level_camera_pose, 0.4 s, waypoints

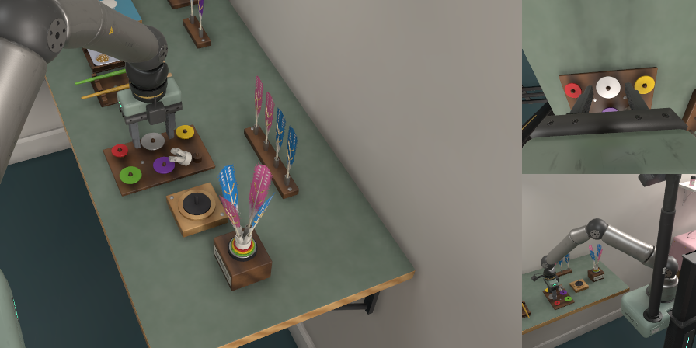R -160 1016 956, 0 100 0, 91 0 42, 59. Camera 1873, 4 76 65, 100 -5 0
R460754489500600500591500542059

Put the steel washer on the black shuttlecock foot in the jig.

R460755489500600500591500542059
